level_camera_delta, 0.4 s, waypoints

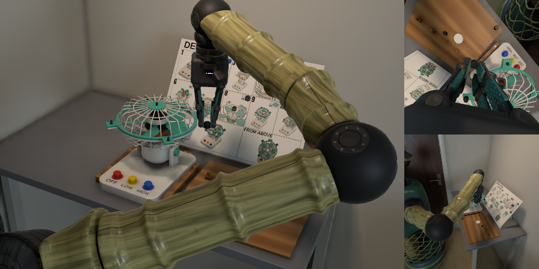R 32 521 1025, 0 100 -1, -100 0 1, 15. Camera 1543, 2 49 87, 100 -4 0

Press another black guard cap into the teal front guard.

R443470573501487500493
